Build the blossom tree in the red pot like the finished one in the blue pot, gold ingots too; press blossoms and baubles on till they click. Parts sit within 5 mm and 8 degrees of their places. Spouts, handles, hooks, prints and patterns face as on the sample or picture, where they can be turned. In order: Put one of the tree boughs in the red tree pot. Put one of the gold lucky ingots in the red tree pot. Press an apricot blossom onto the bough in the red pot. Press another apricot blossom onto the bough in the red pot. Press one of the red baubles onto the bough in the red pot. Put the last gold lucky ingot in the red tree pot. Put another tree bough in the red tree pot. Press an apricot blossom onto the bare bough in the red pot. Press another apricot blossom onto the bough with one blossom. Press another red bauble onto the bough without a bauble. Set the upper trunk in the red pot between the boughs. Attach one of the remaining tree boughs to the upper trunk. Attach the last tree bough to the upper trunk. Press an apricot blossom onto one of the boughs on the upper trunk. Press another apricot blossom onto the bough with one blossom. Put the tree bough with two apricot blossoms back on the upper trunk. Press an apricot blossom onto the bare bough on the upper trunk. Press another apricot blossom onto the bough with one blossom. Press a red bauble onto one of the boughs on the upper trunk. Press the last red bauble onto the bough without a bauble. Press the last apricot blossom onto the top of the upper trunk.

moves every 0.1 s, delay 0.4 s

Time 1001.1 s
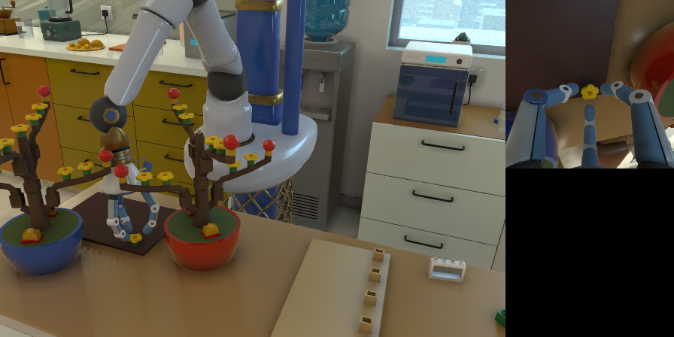C525 R437637463515597482559476423038t500472646i523514646m478513646e466516515

Ri510506505m489507505
Ri506503502m495503502
Ri501500500m500499500
Ri498499499
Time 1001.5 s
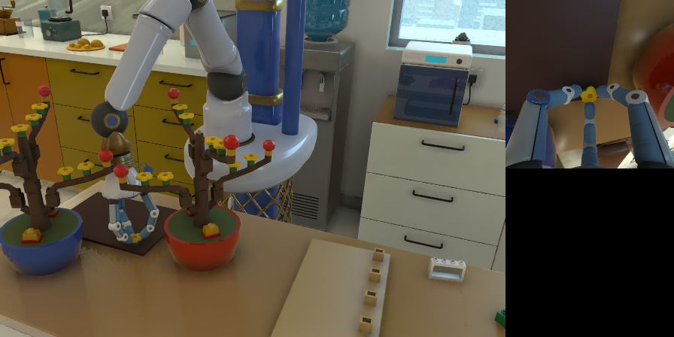C525 R438639462515597481559476423025t500478644i517510644m484509643e465517514

Rm502499499
Rt500504500i494497499m505498499
Rt500505500m505497500
Rt500505500i495497500
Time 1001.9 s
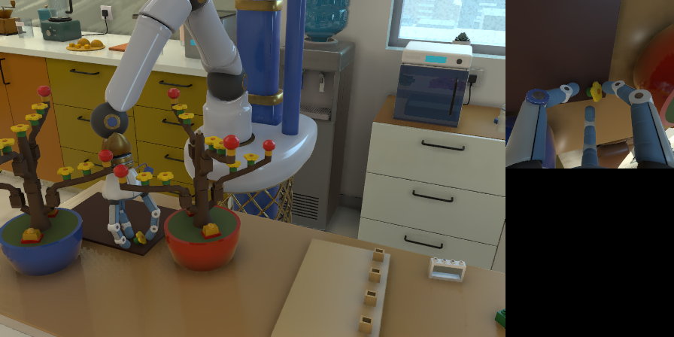C525 R438639462515597482559476423042t500473647i526515648m474515647e465517514

Rt500505500i496497500m504498500
Rt500504500i496497500m505498500
Rt500505498i493496497m507496497
Rt500512495i485491492m516491492
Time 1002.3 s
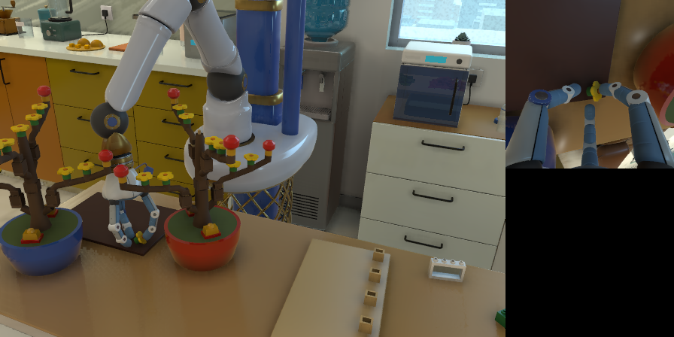C525 R438639462515597482559476423031t500477647i521512647m479512647e465517514

Rt500515493i482489489m518489489
Rt500508497i490495495m509494495
Rt500503499i494497498m503498500
Rt500501500i497499499m499500501
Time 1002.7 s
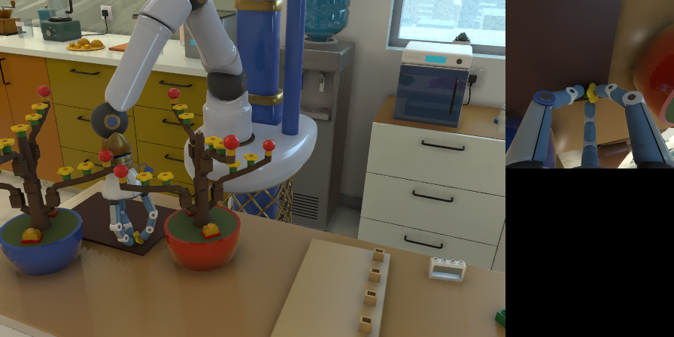C525 R438639462515597482559476423019t500482646i515509646m485509646e465517514

Rt500501500i498499499m499501501
R500499500t500499500i499499499m499501500
R499495501
R499489504t500501500i498499500m501500500e506494506
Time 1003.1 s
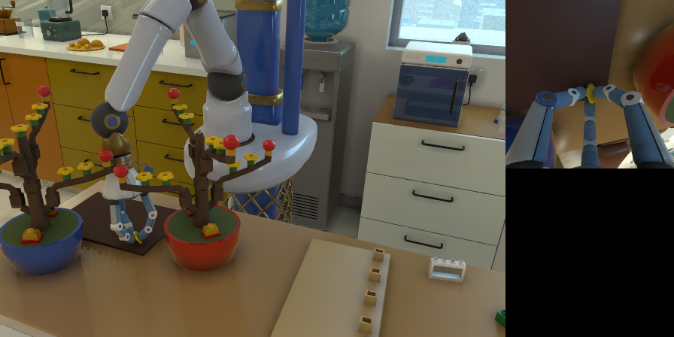C525 R438639462515597482559476423013t500485645i513507645m489507644e465517514

R501485510499500501500e509489511
R502479517499501502500
R502470522499502502500
R502462523499502502500m502499500
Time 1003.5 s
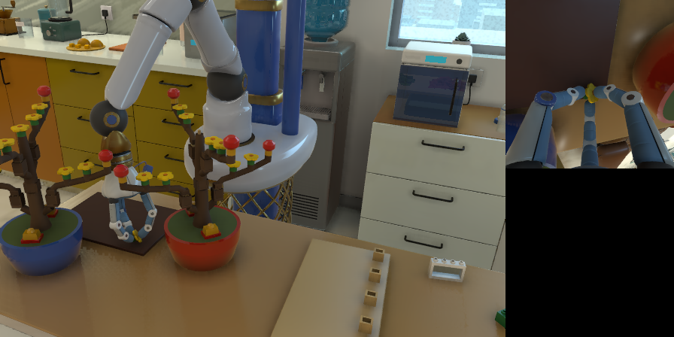C525 R437637463515597482559476423015t500484645i514508645m487508645e465516515

R501456521499503502500m501500500
R499451516499503502500i499499499m500501500
R497449510499504502500t500500501m499501501
R497448506499505501500i500499500
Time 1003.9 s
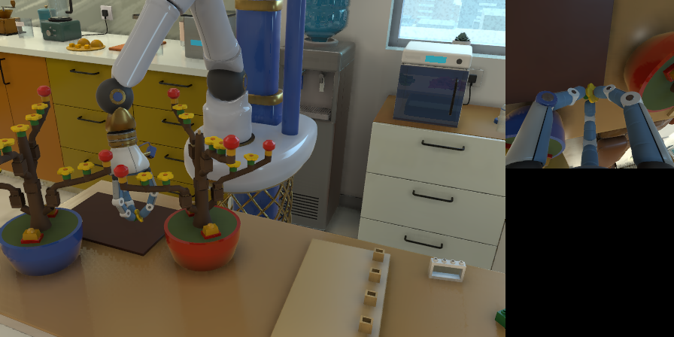C525 R438626470512597479559476422015t500484646i514508646m487508645e470509523

R498448502499505501500t500499500i500500501
R500448500500506500500
R504448498500507500500
R511450496500508499500t500499500m499500500
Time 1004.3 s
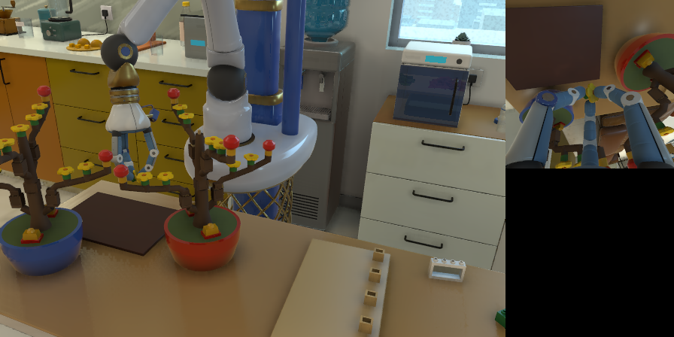C525 R437605476507597476555476420016t500484646i514508646m487508646e476500541

R521455492499509498500i501500500
R531462488500510498500
R537469483500511498500
R541475479500513497500t500499500i501501500m499501500
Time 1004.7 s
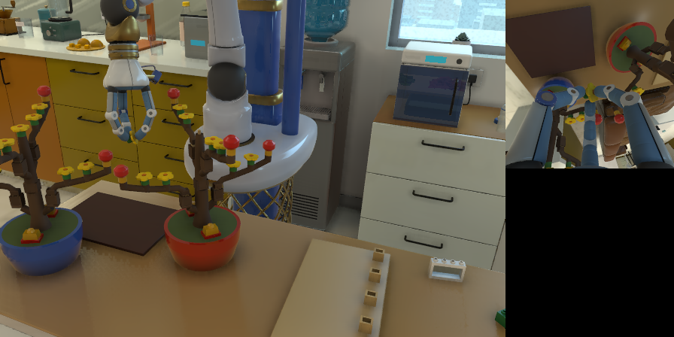C525 R438583476504597474547475415017t500483646i514508647m486508646e478496555

R543481478500514496500
R538487480500513496500
R520493489
R505498497
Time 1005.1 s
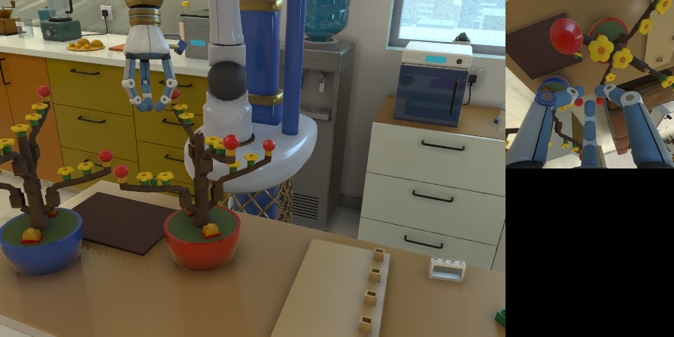C525 R452567470503596473532474409018t500483646i515508647m485509646e480496562

hold
R500500500500500500500
hold
hold
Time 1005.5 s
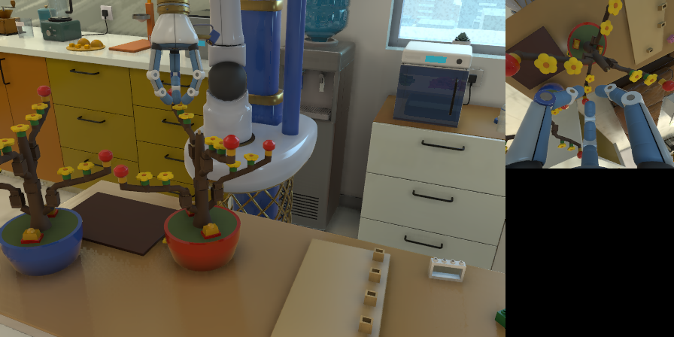C525 R464562464502596473518473405020t500482646i516509647m485509646e482496560

hold
R495501501500499499500t500497500i503502500m497501500
R490503502501498498500t500494500i505503500m495503500
R481506503502495496500
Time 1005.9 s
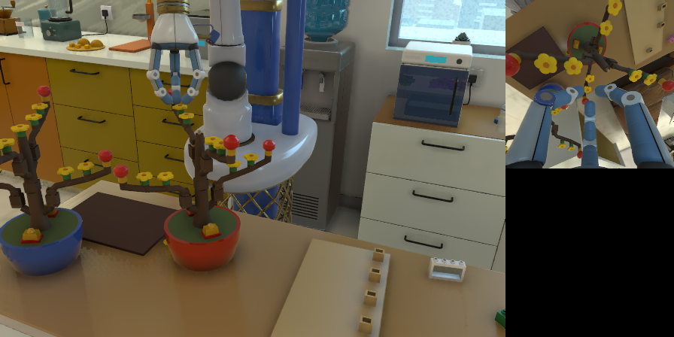C525 R464562464502596473518473405020t500482646i516509647m485509646e482496560

R473510504503492494500
R465517507504489493500
R462524510503487493500m499500500
R466531514502485493500
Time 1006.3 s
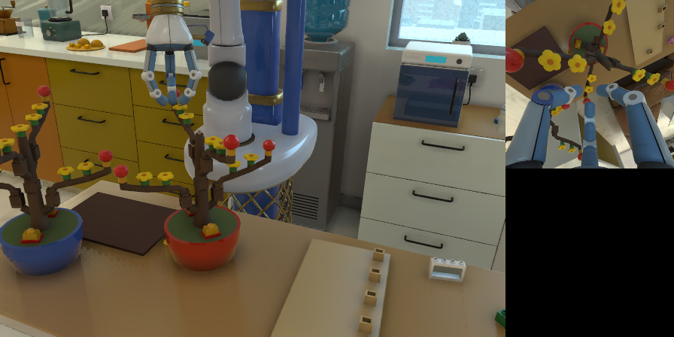C525 R461563464505597474519474405027t500478646i519511647m482511646e481496559

R472537518500484495500
R481542519499483497500
R488543518498483498500
R494544515497483500500
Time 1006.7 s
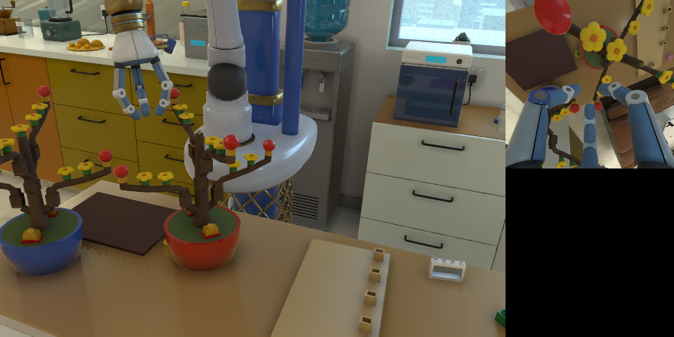C525 R449570467517597480531476408032t500476646i521512647m480512647e478497549

R498544510496483501500
R502543504496483501500
R505544498496483502500
R508543492495483502500
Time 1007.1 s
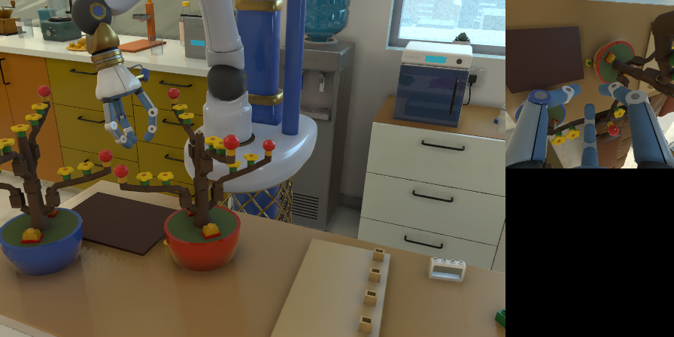C525 R440590476529595485553472420032t500476646i521512647m479512647e473500542

R510540487495483502500
R511537485495485502500
R512534484495487502500
R510528486496489502500
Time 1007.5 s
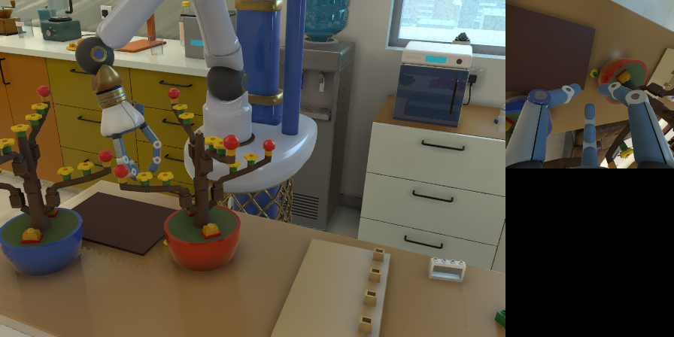C525 R441607477531594487570468436032t500476646i521512647m479512647e469503534

R508521488497492502500e499510484
R508513492498496501500
R507507496
R504502499
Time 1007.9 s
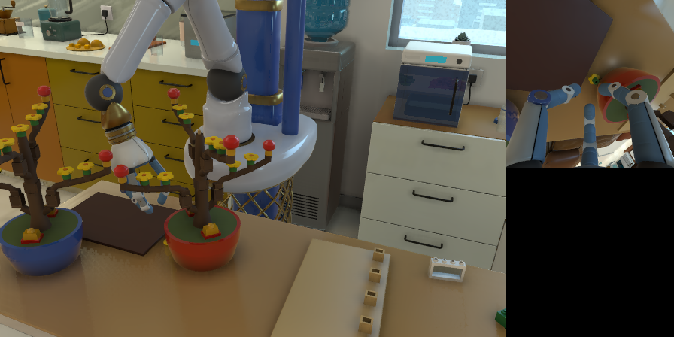C525 R446626470532594488584466459032t500476646i521512647m479512647e465510524

hold
hold
hold
hold
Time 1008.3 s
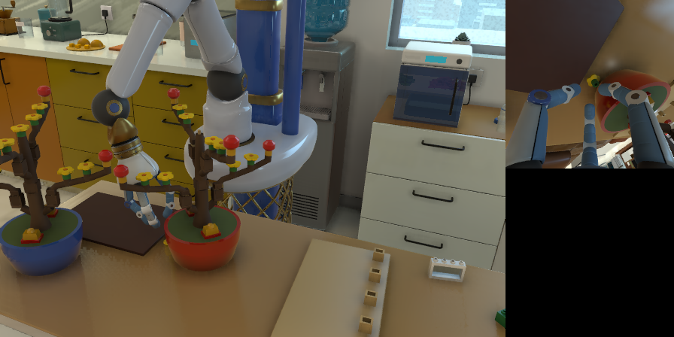C525 R449631467531594488587466464032t500476646i521512647m479512647e465513519

R502505500502501500500t500501500i499500500m501500500
R505511500504502500500t500505498i492495496m508495496
R505513499t500501500i498499500m502499500
R504512499t500503499i495497498m505497498
R503510500t500510496i487493494m512493494
R503508499t500500501i501501501m499501501
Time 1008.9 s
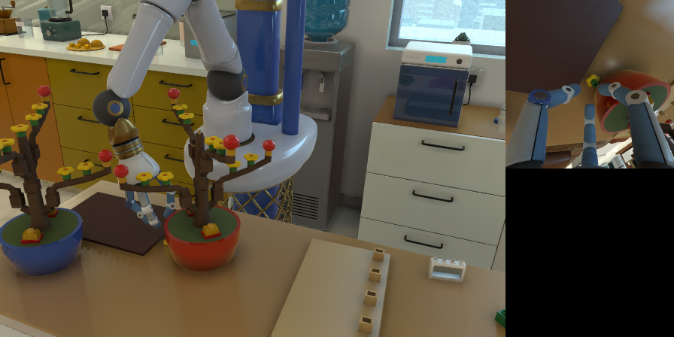C525 R450632468531594488587467463032t500476646i521512647m479512647e465513519

R502505500t500504499i494496498m506497498
R501502500t500495503i508504504m493504504
hold
R500500500
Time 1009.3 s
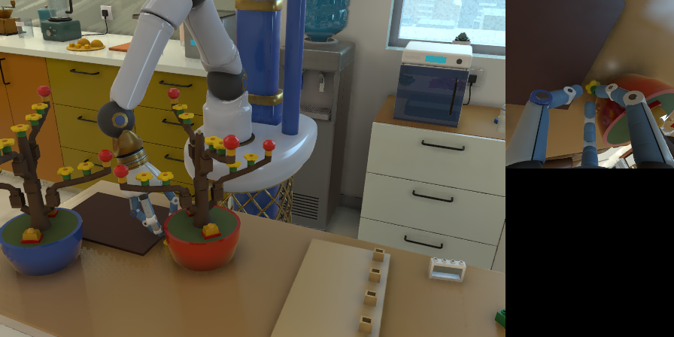C525 R451637467531595490586468461018t500481645i514508644m486508644e464516516

hold
hold
R500500500
hold
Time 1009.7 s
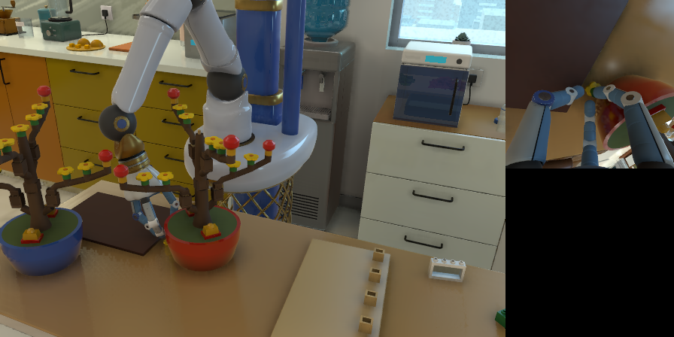C525 R452638467531595490586468461019t500481646i515508645m485509645e464516515

R500501500
R500502500
R500502500
R500501500
R500500500
hold
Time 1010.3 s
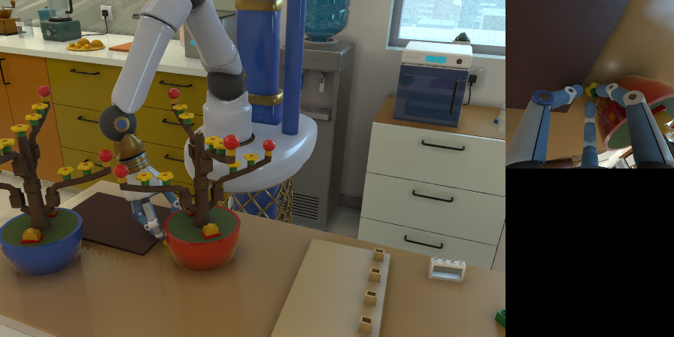C525 R452639467531595490586468461024t500479646i518510646m483510646e464516515

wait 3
Rt500500501
Rt500501500i498499500m501499500
R501499499t500503499i496498498m504498498
R503499499500501501500t500508496i489494495m510494495
R504499499t500513494i484491491m516491491
R505500498500500502500t500510496i487493494m512493494
R504502498t500495503i505503504m494503504
R502504499t500491505i510506506m490506506
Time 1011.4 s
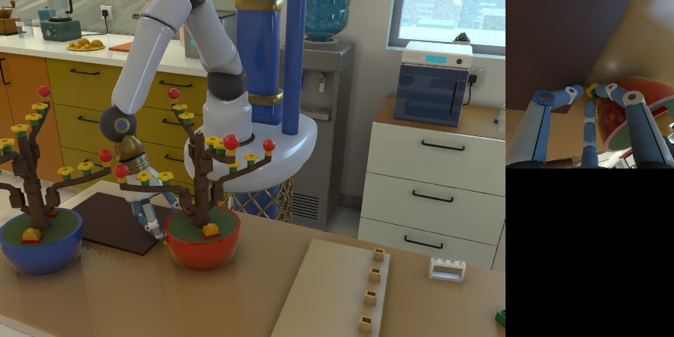C525 R452639467531595490586468461022t500481646i516509646m484509646e464517515

R500505500500501500500
R500500500500500500500i510505504
Ri509504504
Ri508503503
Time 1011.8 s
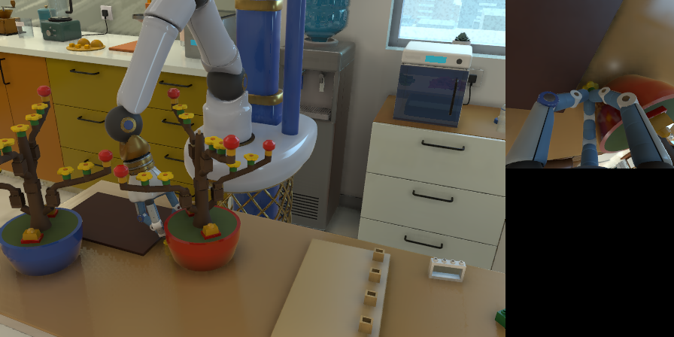C525 R454639466529595490587470461000t500490642i506503641m494503641e466516515

Ri501500501
Ri499499500
hold
Ri498499499
